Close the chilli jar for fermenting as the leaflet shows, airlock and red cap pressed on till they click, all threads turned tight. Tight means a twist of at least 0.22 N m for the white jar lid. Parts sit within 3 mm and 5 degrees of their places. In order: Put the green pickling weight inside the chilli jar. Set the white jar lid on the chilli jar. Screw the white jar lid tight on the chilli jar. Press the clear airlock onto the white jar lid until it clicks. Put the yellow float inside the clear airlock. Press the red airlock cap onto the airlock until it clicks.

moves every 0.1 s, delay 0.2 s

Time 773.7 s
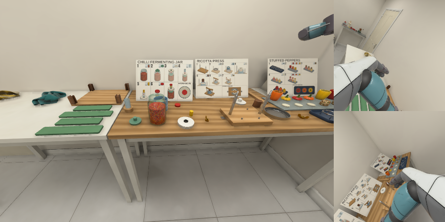C533 R577496311473546585596516522119t521486652i530630654m506630655e638465173 L411466344516535592599500483119t521513652i530370654m506370654e337484237

hold
Li499500500m500502500
Li497500500m500524498
Li494500500m500554482
Li493500499m502567454
Lm503548448
Lm502521463
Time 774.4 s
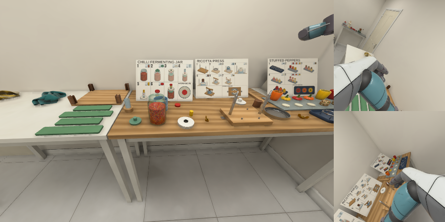C533 R577496311473546585596516522119t521486652i530630654m506630655e638465173 L411466345516535592599500483102t521514652i525371653m505411645e337484237

hold
Lm500502492
Li499501500m500500494
R503504501499497500500 L501505502500504501500t500497501i499504500
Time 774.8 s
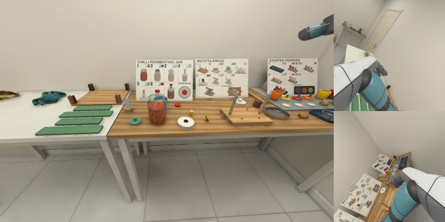C533 R577496311473546585596516522119t521486652i530630654m506630655e638465173 L410466345516535592599500483083t521514652i522375654m508445598e337484237

R507510502498491500500 L502513504500510502500t500493501i500507500m500500498
R509513503498488501500 L504519506501514502500t500490501i500507499e482549512
R509513503498489501500 L505522507501515502500t500489501i500507499e482557515
R508513502498489500500 L505522507500515503500t500490500i500507499
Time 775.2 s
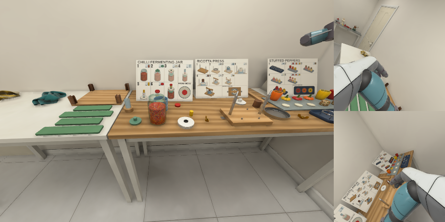C532 R579498312466547581594517530119t521486652i530630654m506630655e642471172 L411470346524536590597502474074t522509653i521383656m508445593e334490239

R507512502499490500500 L505521507500515503500t500490500i500508500
R507512503499491500500 L505519507500514502500t500489500i500510500
R507512503499491500500 L506518507500513502500t500489500i500511500
R506512503500492500500 L507518507499512502500t500489500i500511500e513571546
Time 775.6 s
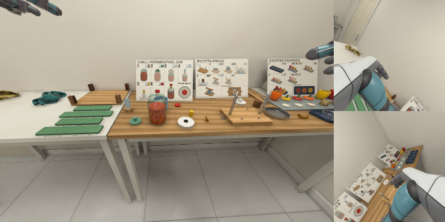C532 R582504312454549574588518543119t521486652i530630654m506630655e652488171 L415479348542537583588506453056t522496653i522392655m508446593e328517249

R506512502500492500500 L508518508499512502500t500490500i500510500
R508518503501489500500 L511525511497516502500t500490500i500505500
R510524505503485500500 L516535515494522504500t500501500
R510531508505483501500 L521538518490523505500t500490499i501513498m500500498
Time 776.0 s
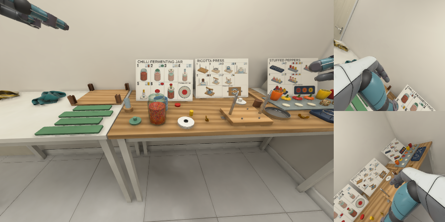C533 R584509313445550567582518555119t521486652i530630654m506630655e657502171 L418488351556540572577507436036t522483653i522405655m508446593e333548268

R508533509508484502500 L524537518488521507500t500500499i500502500m500500501
R503532508510487503500 L525533515487519509500t500496500m500500501
R499531508511490505500 L525531513486516510500e493472499
R496528509510492506500 L523529511487513511500e495468503
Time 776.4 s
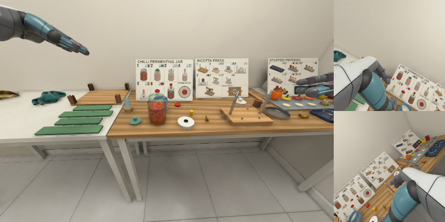C533 R587522316429544556566513574119t521486652i530630654m506630655e663534174 L428505357571555543551501414028t522477653i522411654m508446592e338565274

R493525510508493506500 L519527509490510511500e504483514
R491522511507493505500 L516524508492508512500e514498526
R490521512506493505500 L516522507493507512500
R488519513504494503500 L515520506494506512500
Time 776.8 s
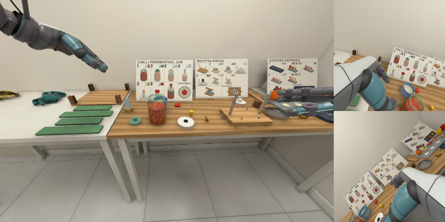C532 R584534320420531551555507583119t521486652i530630654m506630655e661561176 L438518361567572519535492407029t521477653i522408655m508446593e338555278

R487517513501495500500e502503515 L514519504495504512500
R485514514500496499500e499519524 L512516504496503513500
R484514515499496499500e494536531 L512516505496503513500
R482513516498496495500e490541540 L514519506496504514500e516493521
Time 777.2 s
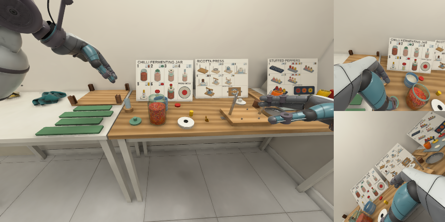C532 R579542326414527544547504588119t521486652i530630654m506630655e661565179 L444527363553584507529490405029t521477653i522408655m508446593e346556290

R479511517496496491500e488540548 L514523506496505516500e513487518
R476509516495497490500e485537555 L514524506496506517500e513485517
R473509518494497487500e481533562 L515532508498509519500e510485514
R471509521493497485500e482519567 L517541510500514520500e511493512
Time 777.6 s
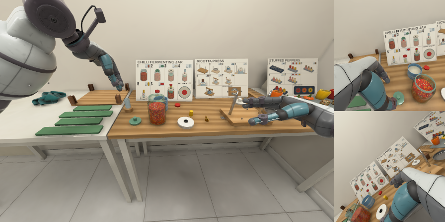C533 R570548332414536538542504591119t521486652i530630654m506630655e657581196 L449537365533594498524490404029t521477653i522408655m508446593e353554300

R468509522493496483500e486501566 L517547510503518517500e506505506
R467509522494495483500 L515548509505521512500
R466508523495494483500 L509539505505518507500
R465509524496493483500 L505527503505514503500
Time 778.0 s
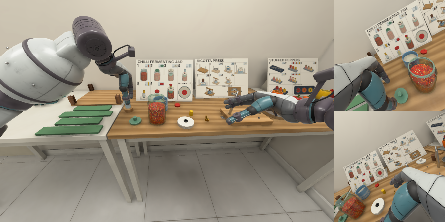C533 R557553341423557528537504593119t521486652i530630654m506630655e649589224 L455555368505600495504495400029t521477653i522408655m508446593e358551305

R463510525497493484500 L502514501503508500500
R463510525498492485500
R469509521499493488500 L500500500
R478507515500494491500
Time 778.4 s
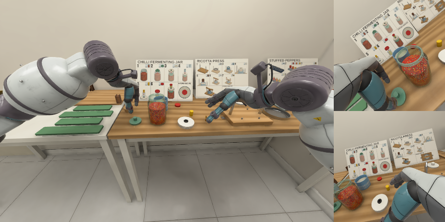C533 R542558351436575517528502596119t521486652i530630654m506630655e641585250 L457565370499600499487499401029t521476653i522408655m508446593e356555303

R489504507
hold
hold
hold
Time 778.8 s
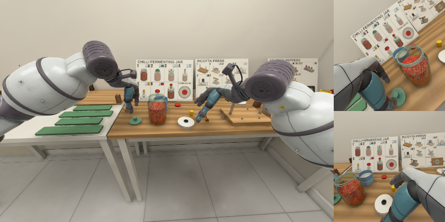C533 R535561356444582512521500598119t521486652i530630654m506630655e634581263 L457565370500600500487500401029t521476653i522408655m508446593e356555302

R500500501500500500500 L498506503
L496513505
L495521506
L494527506
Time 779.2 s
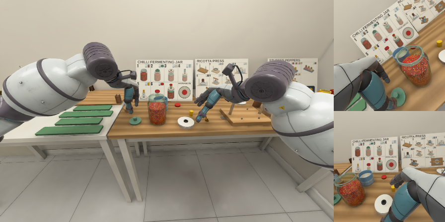C533 R535561356444582512521500598119t521486652i530630654m506630655e634582263 L457566371500600500487500401029t521476653i522408655m508446593e355556302

L496528504
L499526502e494504492
L500520500
L500513500
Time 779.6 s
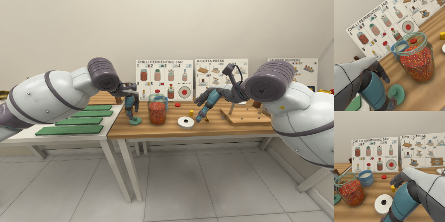C533 R535561356444582512521500598119t521486652i530630654m506630655e634582263 L455577373500600499487499401029t521476653i522408655m508446593e353559298

L500507500
hold
hold
hold
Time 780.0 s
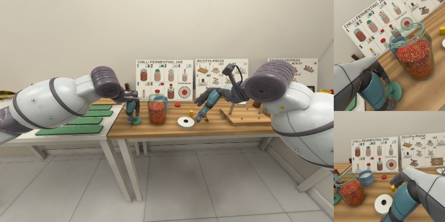C533 R535561356444582512521500598119t521486652i530630654m506630655e634582263 L455583373500600500487500401029t521476653i522408655m508446593e352560297

Lt500497500i500504500
Lt500495500i501505500
hold
Lt500495500i501505500
Lt500496500i500505500
Lt500496500i500505500
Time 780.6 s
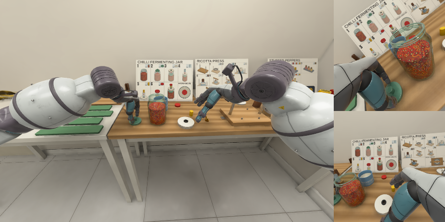C533 R535561356444582512521500598119t521486652i530630654m506630655e634582263 L455583373500600500487500401023t522473653i523412655m508446593e352560296

Lt500495500i500505500
Lt499495500i500505500
Lt499495500i500505500
Lt500495500i501505500
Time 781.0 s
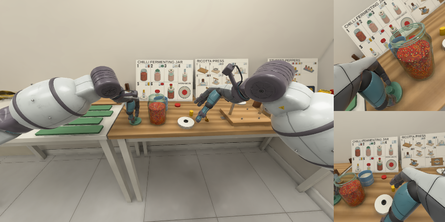C533 R535561356444582512521500598119t521486652i530630654m506630655e634582263 L455583373500600500487500401015t522468653i523418655m508446593e352560297

Lt500495500i500505500
Lt500495500i500505500
Lt500495500i500501500
Lt501496499i501504499m500500499
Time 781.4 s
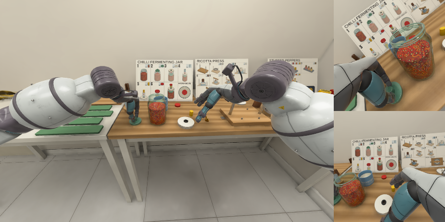C533 R535561356444582512521500598119t521486652i530630654m506630655e634582263 L455583373500600500487500401006t521462654i524424655m508446593e352560296

Lt501493497i501508497m500500497
Lt501490496i502512496m500501496
Lt501490497i502511497m500500496
L500498500t501489497m500500496
L500492500m500500496
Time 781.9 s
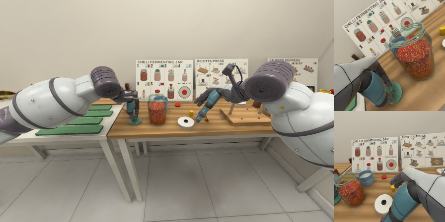C533 R535561356444582512521500598119t521486652i530630654m506630655e634582263 L455583373500600500487500401004t521461653i524426655m508446590e352560296

L500484500500501500500m500500496
L500473500500504500500
L500463500500506500500m501500496
L501454499500509500500
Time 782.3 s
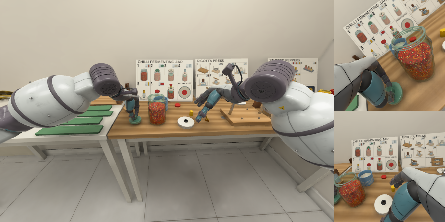C533 R535561356444582512521500598119t521486652i530630654m506630655e634582263 L455579373500600500487500401004t521460653i524426655m508446585e352559297

L503450498500511500500m500500496e504484509
L505448499500513500500
L507450499500515500500m500499498
R500500500 L512455500500517500500
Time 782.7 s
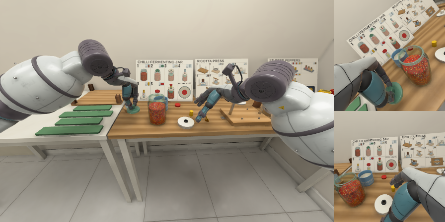C533 R535561356444582512521500598119t521486652i530630654m506630655e634582263 L456561372500600500474500403004t521460653i524426655m509446581e354554300

L516461501500518500500
L521468502500518500500
L526475503499517500500
L534484504499517500500e528495524
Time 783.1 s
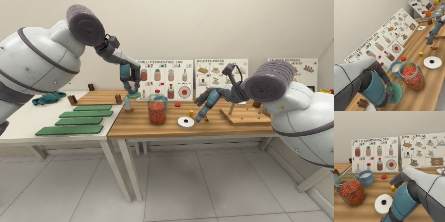C533 R535561356444582512521500598119t521486652i530630654m506630655e634582263 L460541372500600500451500413004t521460653i524426655m509445579e360549308

L540493506500516499500e530498523
L540505507500512499500e527504519
L535514506500507500500
L522519504
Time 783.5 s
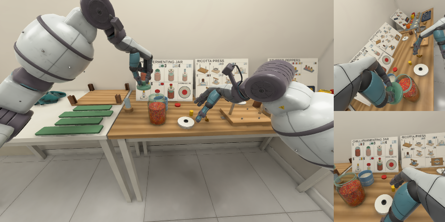C533 R535561356444582512521500598119t521486652i530630654m506630655e634582263 L475533374500600500430500429004t521460653i524426655m509445579e373547318

L511518502501499499500
L503511500
hold
hold
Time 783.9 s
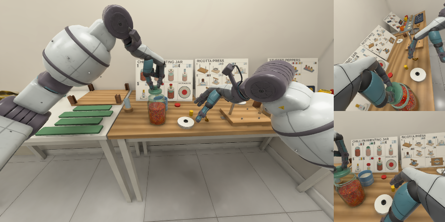C533 R535561356444582512521500598119t521486652i530630654m506630655e634582263 L485541376500600500426500433004t521460653i524426655m509445579e379550322

Lt502490498m500499499
L500500501
L500504500501500498500
L500508499501500496500
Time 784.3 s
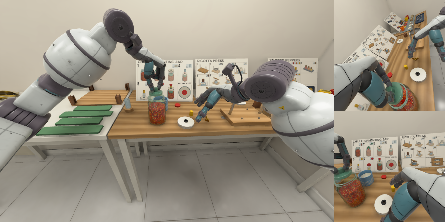C533 R535561356444582512521500598119t521486652i530630654m506630655e634582263 L485542376500600500426500432004t521460653i524426655m509445579e379551322

L500512500501500497500
L500515500501500498500
L501517500
L500517500
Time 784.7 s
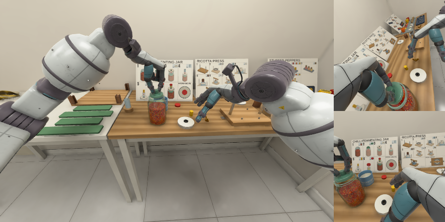C533 R535561356444582512521500598119t521486652i530630654m506630655e634582263 L486545376504600502427504432005t522460653i524426655m509444578e377554320

L499515500
L499513500
L500507500
hold
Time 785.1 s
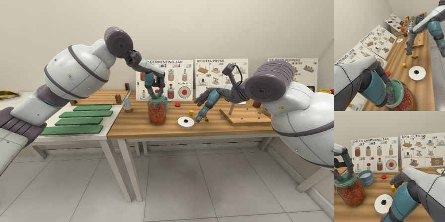C533 R535561356444582512521500598119t521486652i530630654m506630655e634582263 L486552376505600502427505432005t522460653i524426655m509444578e374558318

hold
Lt502492498i501508498
L500500500500499500500t500497499i500503499
Lt500501500i500499500
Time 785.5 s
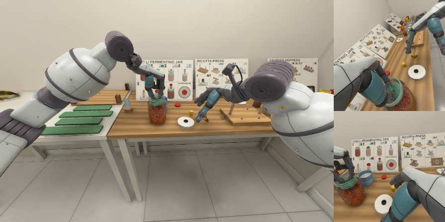C533 R535561356444582512521500598119t521486652i530630654m506630655e634582263 L486554376505600502427505432005t522460653i524426655m509444578e374559317

L500499499500500500500
L500493499t500501500i500499500
L500487500t500501500
L500480500t500504500i499496500m500501506
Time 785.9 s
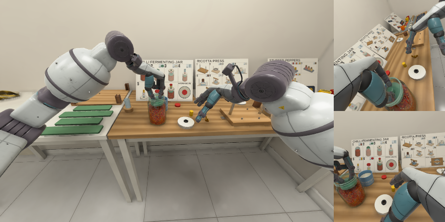C533 R535561356444582512521500598119t521486652i530630654m506630655e634582263 L486554376505600502427505432007t522461653i524424655m509444578e374559317

L500475500t500503500m500501507e507486507
L500477500e505486506
L501484500
L500492500m500502505
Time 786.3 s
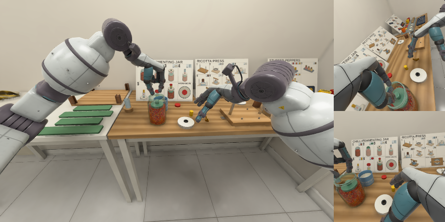C533 R535561356444582512521500598119t521486652i530630654m506630655e634582263 L486545376505600502427505432011t522464653i523421655m509445584e376555319

Lm500502505
Lm499501505
hold
Li500499500m500499502
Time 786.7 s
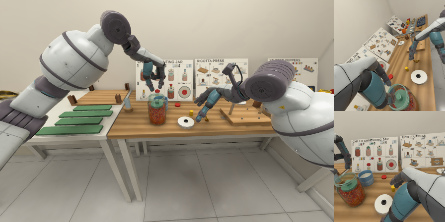C533 R535561356444582512521500598119t521486652i530630654m506630655e634581263 L486541376505600502427505432010t522465653i523420655m509447590e377552321

Lt500505501i500492501m500499506
Lt499520503i500478503m499496525
Lt500533502i501463501m497472551
Lt500541498i505462498m496434555
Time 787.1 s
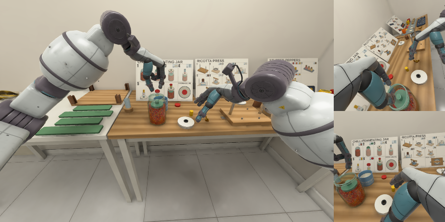C533 R535561356444582512521500598119t521486652i530630654m506630655e634582263 L486541376505600502427505432016t521467654i523415656m509446595e377552321

Lt501531496i507473496m499436536
Li505487497m500457511
Lm501479500
hold
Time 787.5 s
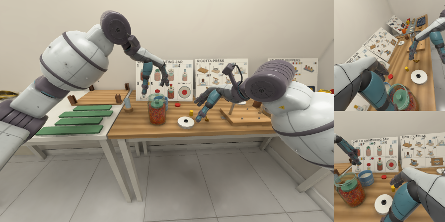C533 R535561356444582512521500598119t521486652i530630654m506630655e634582263 L486541376505600502427505432111t522510653i529373654m505384655e377552321

hold
hold
R499501502500499498500t500502501i500498501m500498500 L499495503497495498500t500498501i500503501m500502500
R497503504499497495500t500505501i500495501m500495500 L497489507495489495500
